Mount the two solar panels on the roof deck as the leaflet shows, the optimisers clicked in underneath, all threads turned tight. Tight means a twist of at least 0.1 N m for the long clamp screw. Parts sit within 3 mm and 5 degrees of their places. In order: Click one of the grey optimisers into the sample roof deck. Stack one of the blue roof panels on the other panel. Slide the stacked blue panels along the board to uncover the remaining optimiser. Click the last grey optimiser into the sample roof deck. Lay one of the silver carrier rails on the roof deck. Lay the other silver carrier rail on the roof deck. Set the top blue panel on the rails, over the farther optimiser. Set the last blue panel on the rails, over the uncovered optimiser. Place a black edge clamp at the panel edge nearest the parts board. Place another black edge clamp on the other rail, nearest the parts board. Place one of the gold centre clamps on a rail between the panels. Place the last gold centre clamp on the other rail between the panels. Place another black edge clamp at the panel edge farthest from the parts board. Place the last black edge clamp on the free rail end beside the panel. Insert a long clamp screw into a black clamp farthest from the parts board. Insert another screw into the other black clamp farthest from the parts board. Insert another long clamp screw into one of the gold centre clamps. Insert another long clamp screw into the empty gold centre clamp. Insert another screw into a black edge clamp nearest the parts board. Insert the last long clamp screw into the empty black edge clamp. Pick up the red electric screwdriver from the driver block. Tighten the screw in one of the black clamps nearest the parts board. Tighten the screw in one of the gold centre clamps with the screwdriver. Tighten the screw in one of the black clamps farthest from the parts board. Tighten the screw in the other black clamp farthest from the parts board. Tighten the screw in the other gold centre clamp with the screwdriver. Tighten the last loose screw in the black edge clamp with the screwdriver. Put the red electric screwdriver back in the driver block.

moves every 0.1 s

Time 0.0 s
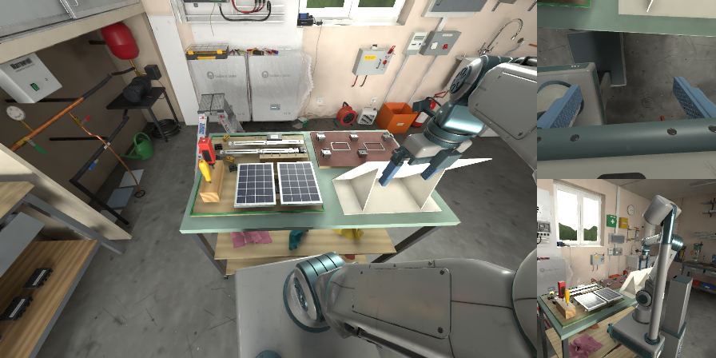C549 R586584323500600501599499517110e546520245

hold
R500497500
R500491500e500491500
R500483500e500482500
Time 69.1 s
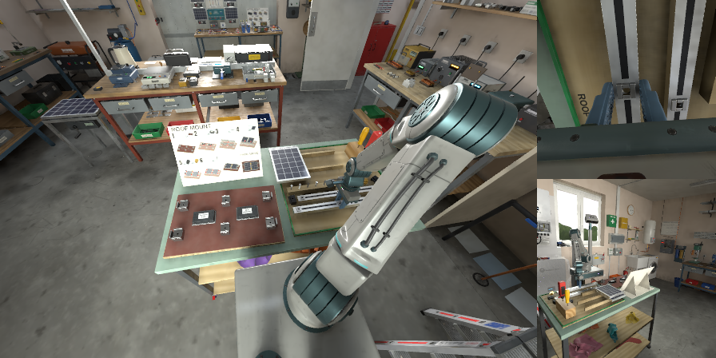C549 R579666360500600500483500598030e572535310

R472472497
R460479495
R447489493500501500500
R438496493
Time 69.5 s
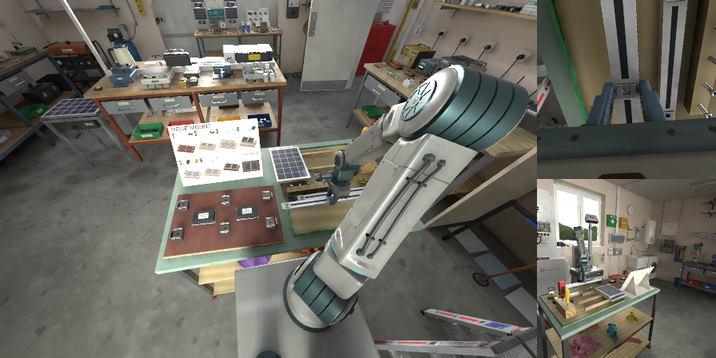C549 R563658358500600500483500599030e561528306

R435499492
R435499492500500500500
R435498491
R434498492500500500500
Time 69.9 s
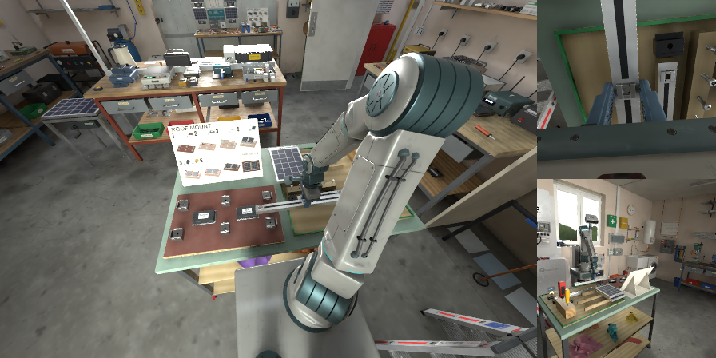C549 R538657355500600500484500599030e547525308

R434499492
R434499492500500500500
R434499492
R434499492
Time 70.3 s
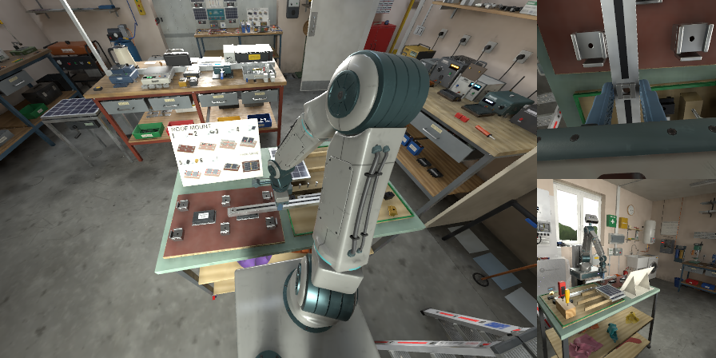C549 R506657350501600500485500599030e533525311

R434499492500501501500
R435499492e472508512
R434498492
R435499493500500500500
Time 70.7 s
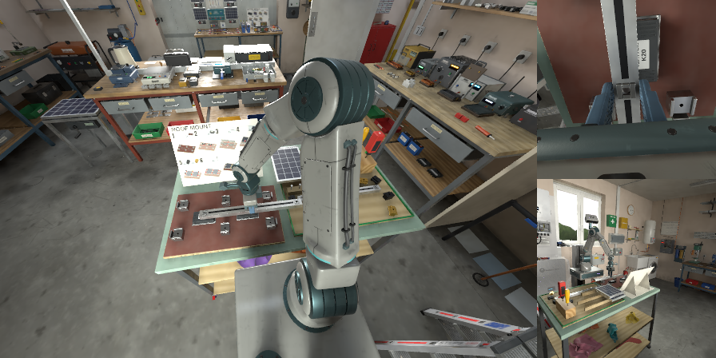C549 R478657347500600500486500599030e520528315

R440499493
R447499494
R460498495500500501500
R473499497
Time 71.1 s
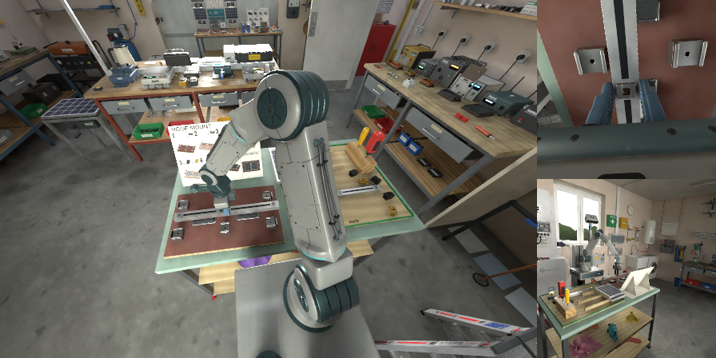C549 R456657344501600500486500599030e508532318

R487499498
R496499500
hold
hold
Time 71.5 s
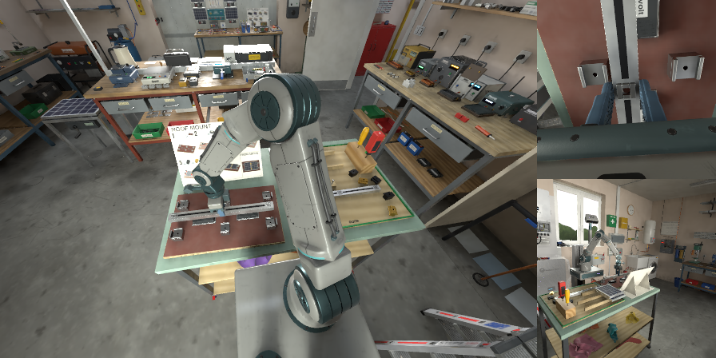C549 R452657344500600500486500599030e506533319

hold
R502502493
R503505485
R504509478501500501500
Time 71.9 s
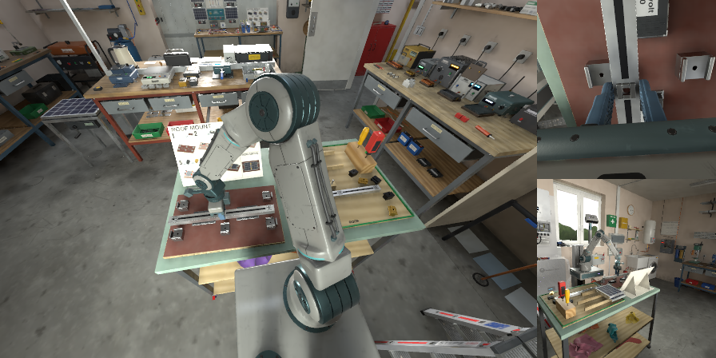C549 R453659339500600500486500599030e506533318

R504510476
R504509479500500501500
R503507484
R502507491
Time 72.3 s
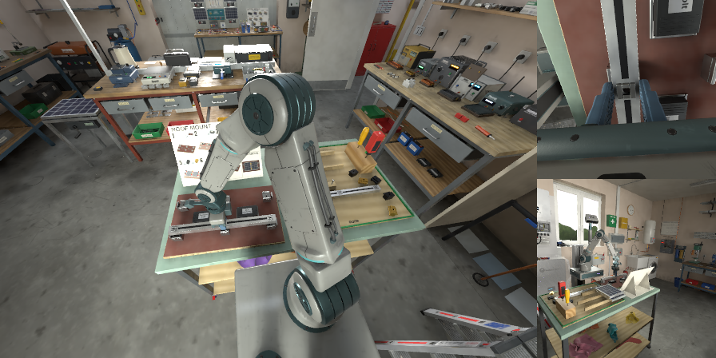C549 R454663331498600500486499599030e503532315

R501507497
R500508500
R500509500
hold
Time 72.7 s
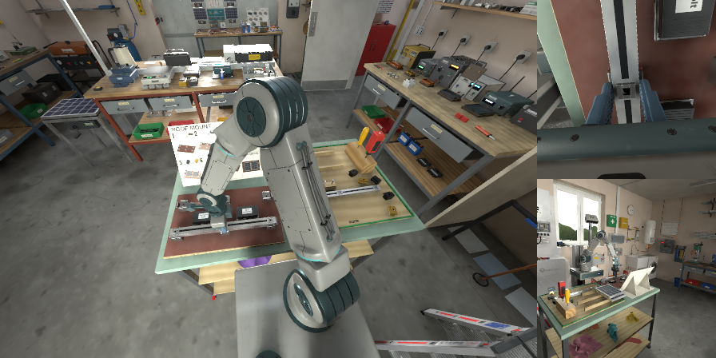C549 R454666331499600500486500599030e501534317

R501501500
hold
hold
R500499500
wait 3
R500500500500500500513
hold
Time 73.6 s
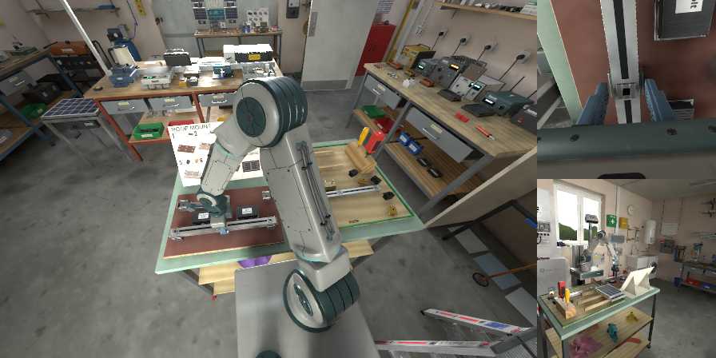C549 R454666331499600500486500599043e501534317

hold
hold
R501496500
R503487501
R509480503
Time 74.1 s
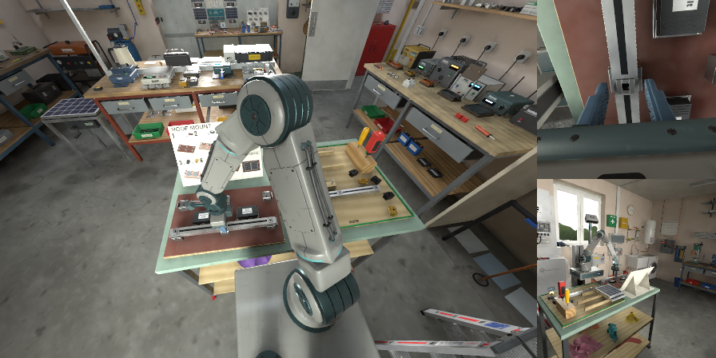C549 R455663331499600500486499599043e503533316

R521478507
R536482512
R551490518
R562497522
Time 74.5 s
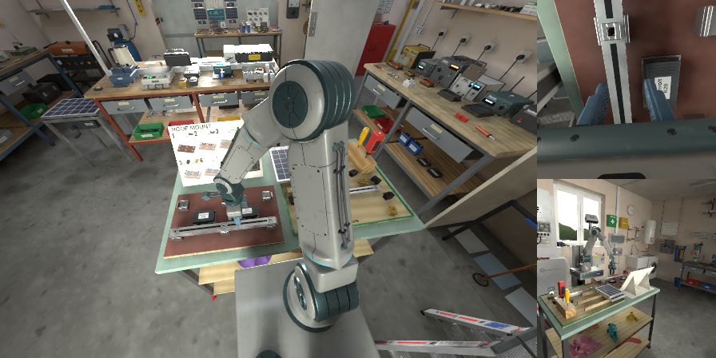C549 R472657338499600500486499599043e515527312

R566500523
R566500523500499500503
R565499523
R565499523
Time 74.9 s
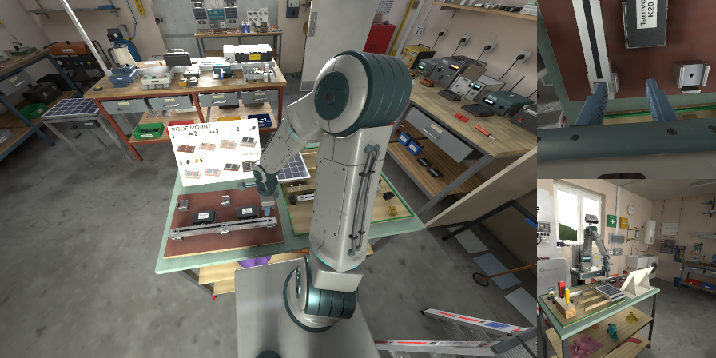C549 R500657348498600501485499599046e530524310

R566500522
R566500523499500499500
R565500523
R565500524500499499500
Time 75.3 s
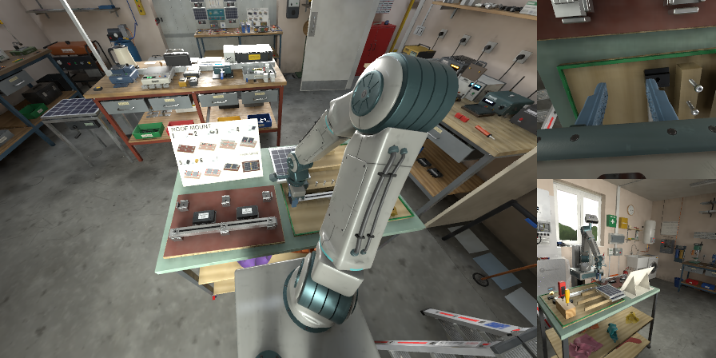C549 R528657358499600500485500599046e544526310

R565500523
R565500523
R565500523
R565500524500500499503
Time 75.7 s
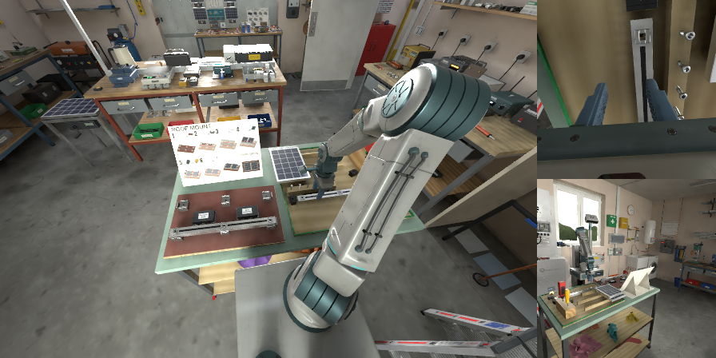C549 R553657366499600500485500599046e558529311

R565500524
R563500523500499500500
R557502520
R545506516
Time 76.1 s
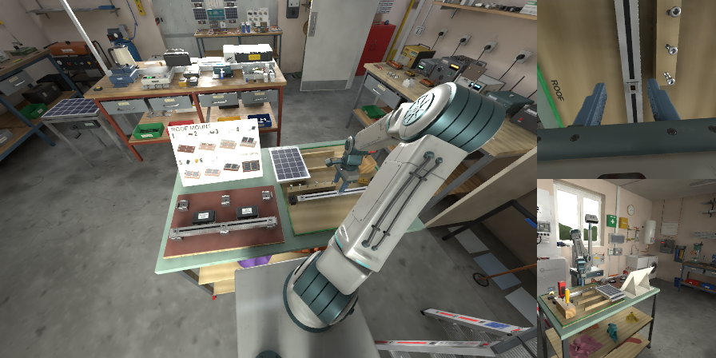C549 R579657376499600499484501599049e572537314

R525512509
R510514504
R502509501
hold
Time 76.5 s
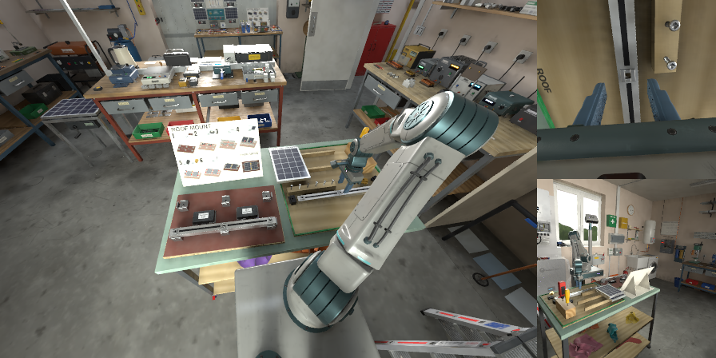C549 R586662379500600499484500599049e576541317

hold
hold
hold
R501508501
R501517502500499499496
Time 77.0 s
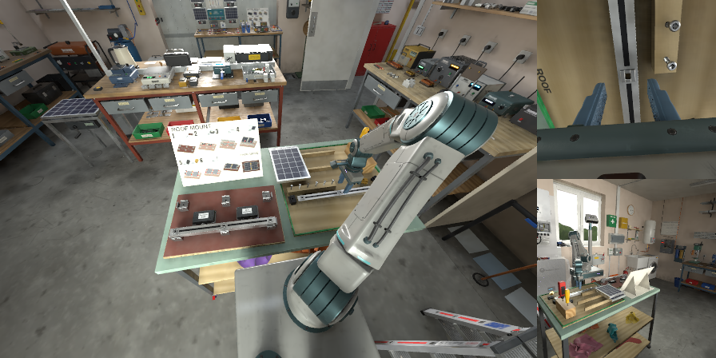C549 R587663379500600500484500599049e577542317

R501522502
R501521501
R501518500
R500515500
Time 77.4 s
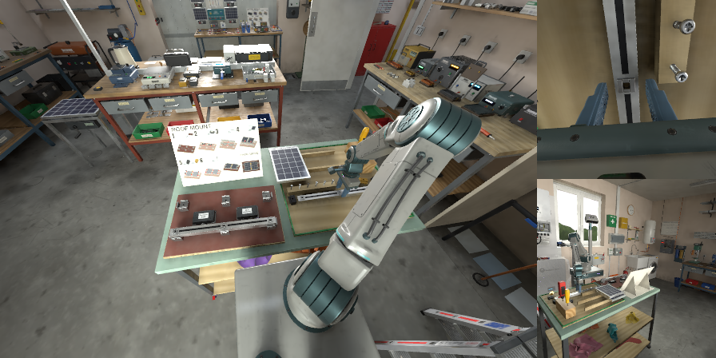C549 R587671379500600499483501599045e578547322

R499509500
R500504500500500500497
R500501500500500500497
hold
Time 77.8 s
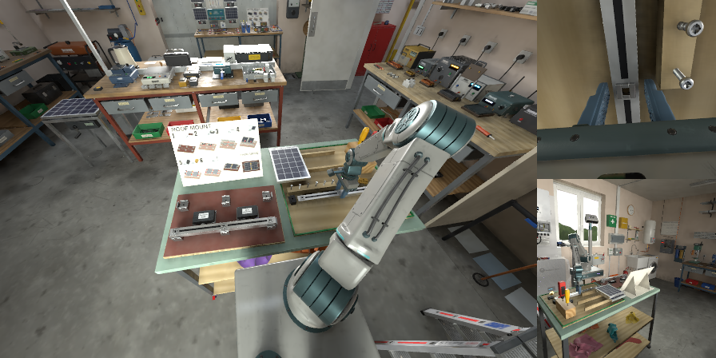C549 R587674379501600500483501598042e579548323

R500500500500500500460
R500499500500500500460
R500499500500500500490
R500499500500500500490
R500499500500500500490
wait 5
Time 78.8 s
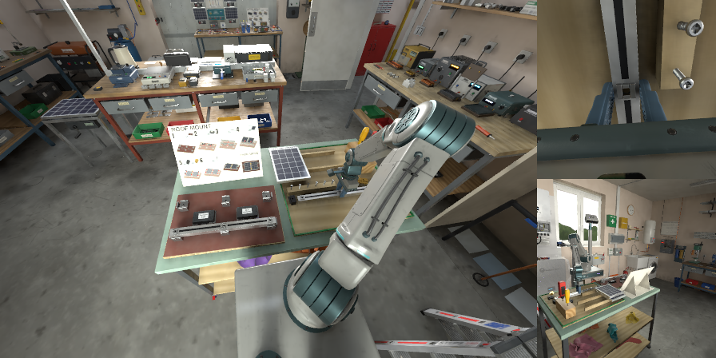C549 R587674379501600499483501598030e579548323

R500498499
hold
hold
hold
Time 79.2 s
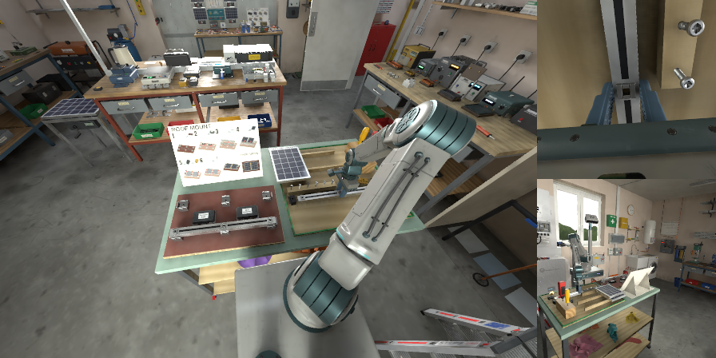C549 R587674379501600499483501598030e579548323

R499488500
R497475500
R491467498
R483467496
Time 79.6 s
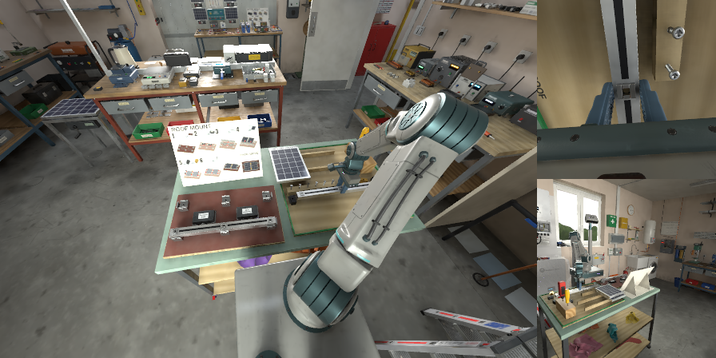C549 R584664379501600500483501598030e576543319

R468473494
R454481492
R441490489500501500500
R435495488
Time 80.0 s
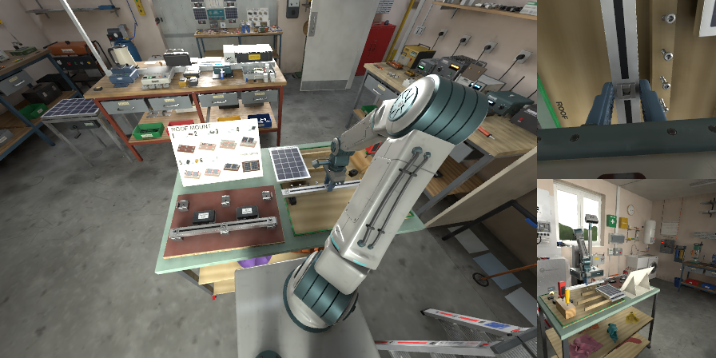C549 R567657375501600500484500599030e565534315

R432498487
R431499487
R431499487
R431498488500500501500
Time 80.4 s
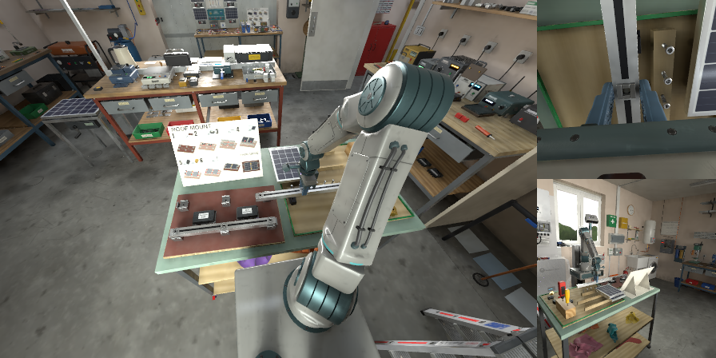C549 R534657369501600500484500599030e551530316

R431498487500501500500e471496504
R432498487e470498505
R432498487e468500506
R431498488500500501500e467502506
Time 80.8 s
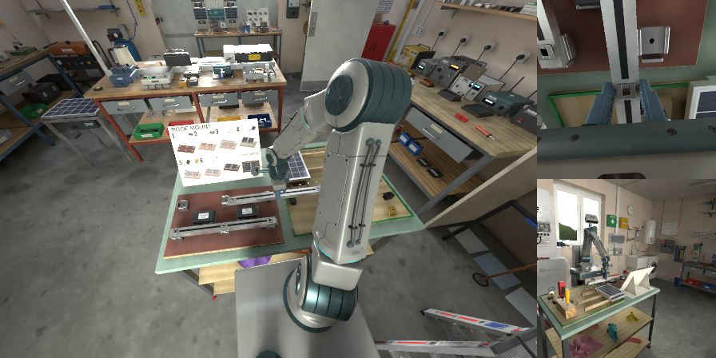C549 R505657364501600500485500599030e537529318

R431499488
R432499488
R432498488500500500500
R432498488
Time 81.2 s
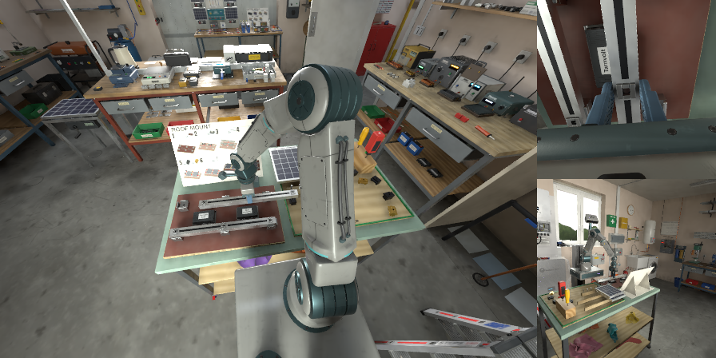C549 R475656358501600500486501599030e522531321

R436498488
R443499489500501501500
R457499492
R471499495
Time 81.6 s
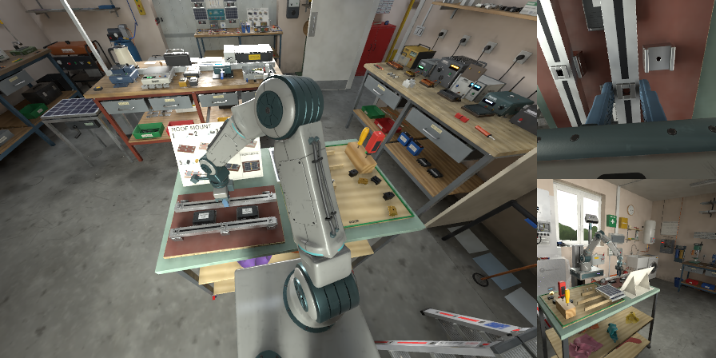C549 R453656354500600499487501599030e509535323

R485498498
hold
hold
hold
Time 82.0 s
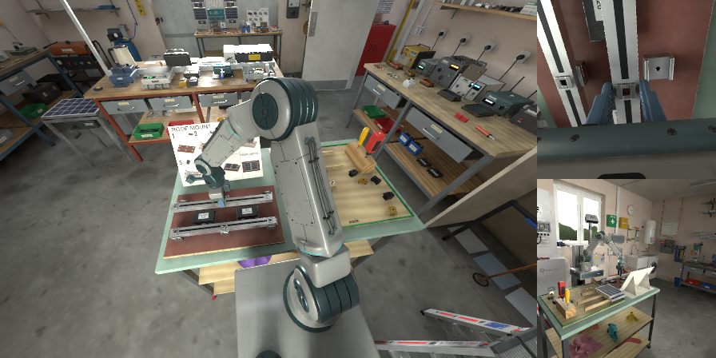C549 R451656354500600499487501599030e507536324

hold
hold
R501500500
hold
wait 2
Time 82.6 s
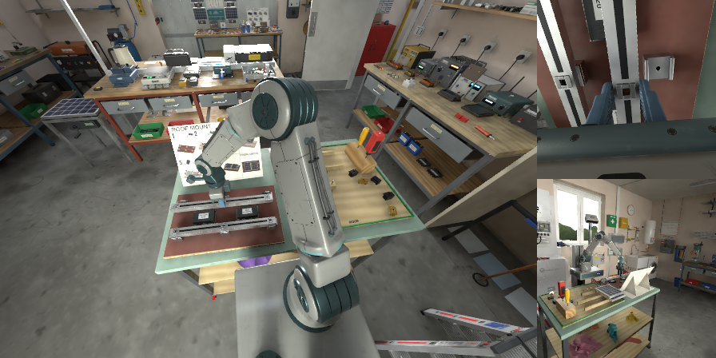C549 R451657354500600499487501599030e507536324

R499502507
R498507515
R497511521501499501500
R497513524
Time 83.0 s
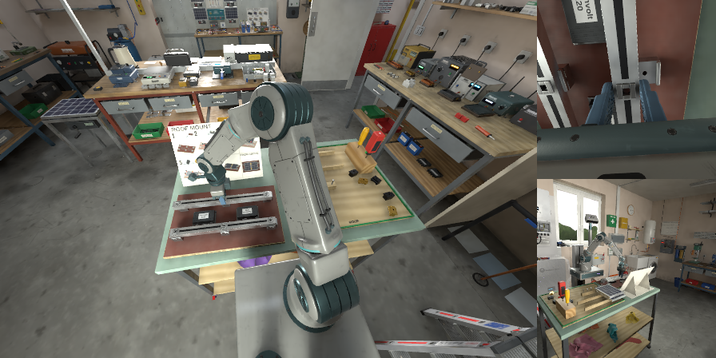C549 R450659359500600500486500599030e506540327

R498510521
R499508516
R499507508500500501500
R500508502
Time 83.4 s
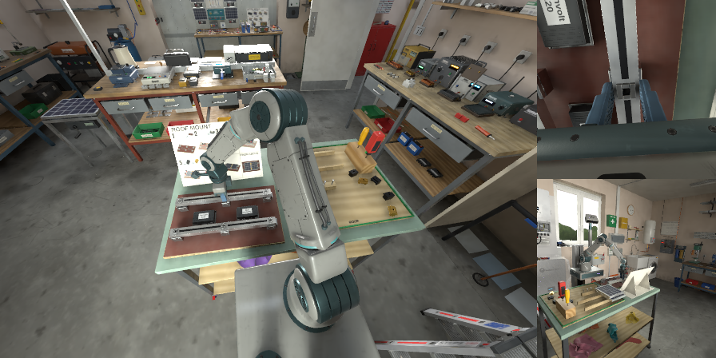C549 R449664366499600500486500599030e504544332

R500508500
R499508500
R499506500
hold
hold
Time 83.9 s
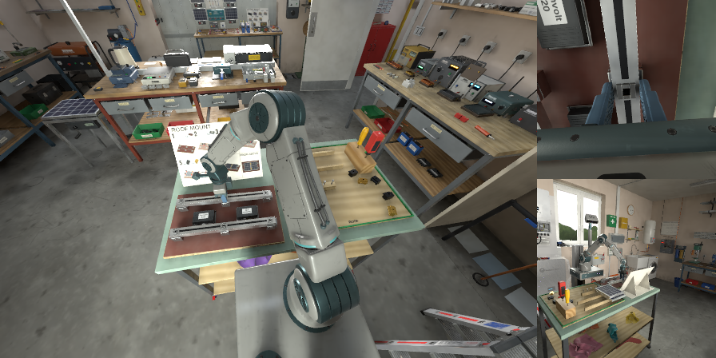C549 R449666366498600500486500599030e503546334

R500502500
R500500500
R501499501
hold
R501501501
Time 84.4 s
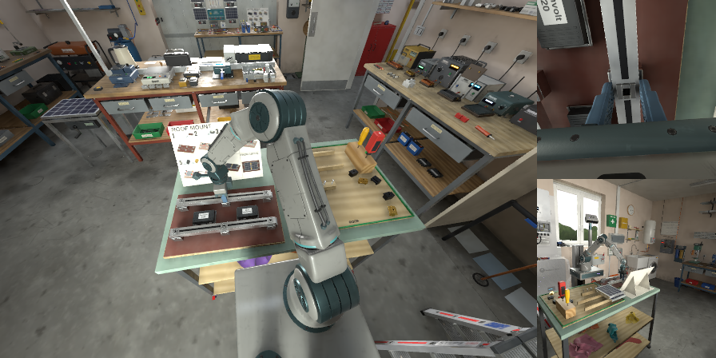C549 R450666366499600500486500599030e504545333

R501502500
R500503500
R500502500
hold
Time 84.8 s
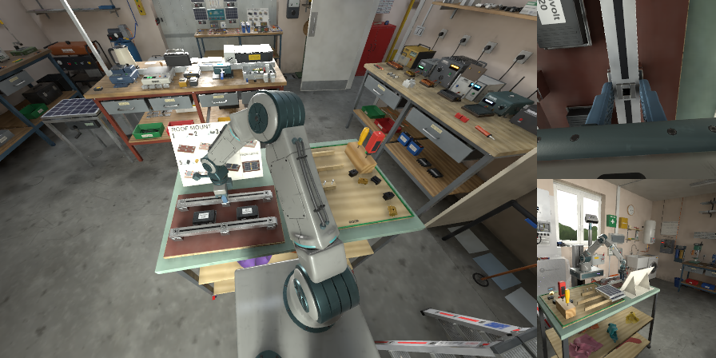C549 R450667366499600500486500599030e503546334

R500502500
hold
hold
R500499500500500500500
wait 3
R500500500500500500513
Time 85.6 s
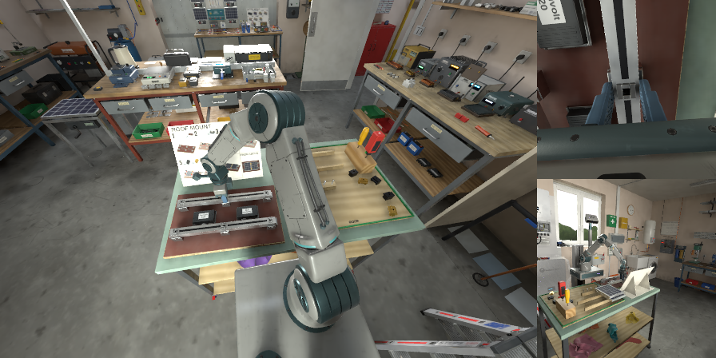C549 R450667366499600500486500599030e504546333

hold
hold
hold
R501497500
R501490500
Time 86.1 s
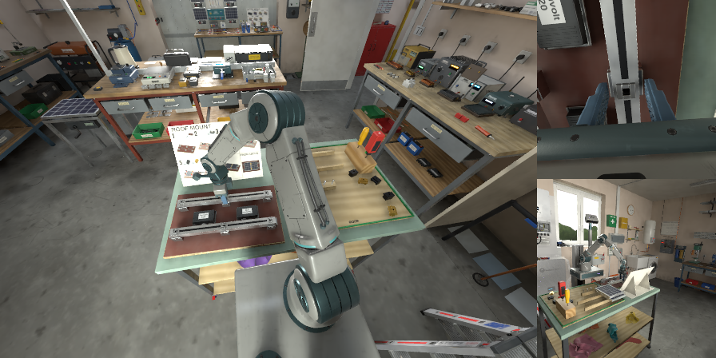C549 R450666366499600500486500599043e504546333

R500483500
R500480500
R500484500
R500492500
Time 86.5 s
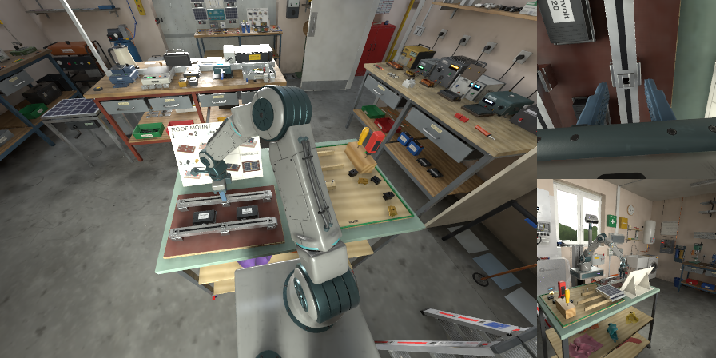C549 R450659366499600500486500599043e506542331

R500498500500499500500
R500500500
hold
B498500500
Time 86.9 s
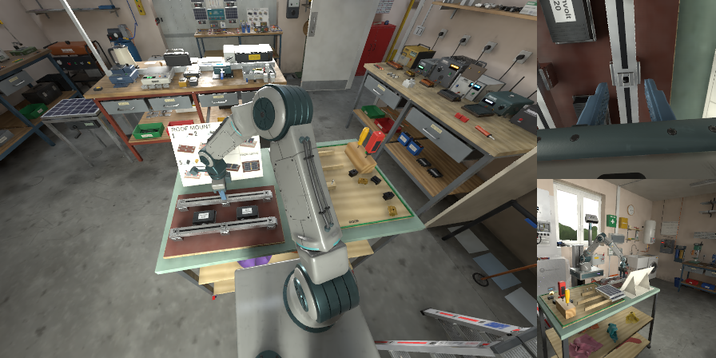C549 R450658366499600500486500599043e506542330

B489500500
B476500500
B461500500
B450500500
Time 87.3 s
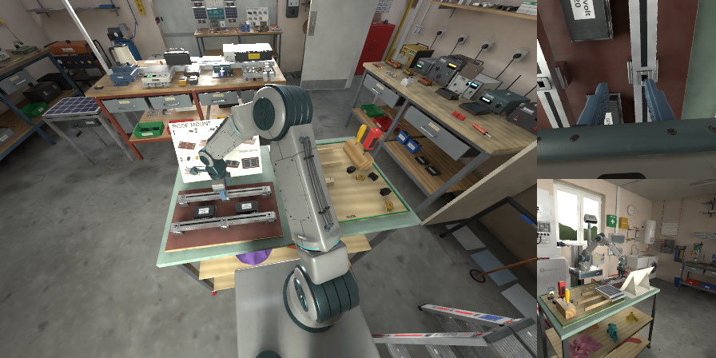C549 R450659366499600500486500599043e506542330

B442500500
B439500500
B438500500
B442500500
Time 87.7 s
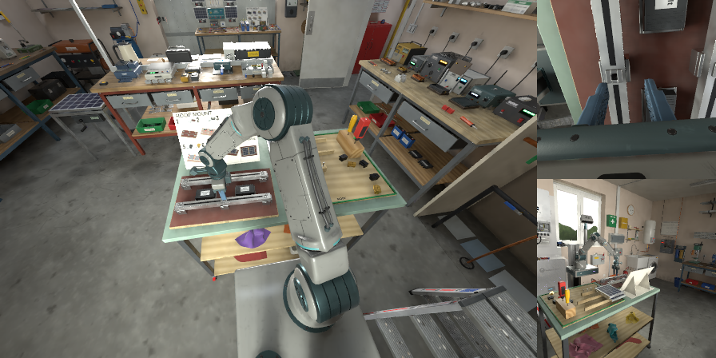C549 R450658366499600500486500599043e506542331

B449500500
B460500500
B473500500
B488500500
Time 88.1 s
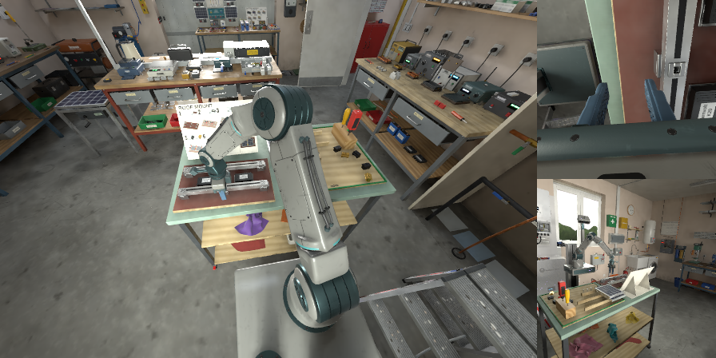C549 R450658366499600501486499599043e506542331

hold
hold
R500491500 B499500500
R500479499500500500509
